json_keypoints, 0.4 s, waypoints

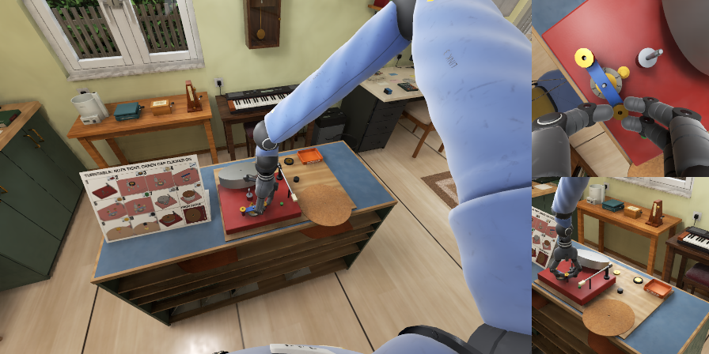R 673 -69 950, 2 4 -100, 90 -44 0, 12, tips 0 -22 159, 15 14 161, -15 13 159. Base. Head -7 46. Camera 139 -14 1679, 69 -8 -72, -12 -99 0
{"arm": {"points": [671.3, -73.3, 1070.1, 658.7, -61.4, 950.2, 687.7, -75.7, 950.1], "thumb": [0.0, -21.6, 158.7], "index": [15.2, 14.1, 160.7], "middle": [-15.2, 12.5, 159.3]}, "base": [0.0, 0.0, 0.000], "head": [-0.118, 0.799]}

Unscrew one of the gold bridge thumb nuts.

{"arm": {"points": [671.7, -73.5, 1070.2, 664.1, -65.3, 950.3, 683.0, -71.8, 950.4], "thumb": [0.0, -15.0, 155.1], "index": [15.2, 7.6, 156.8], "middle": [-15.2, 9.7, 158.5]}, "base": [0.0, 0.1, 0.000]}
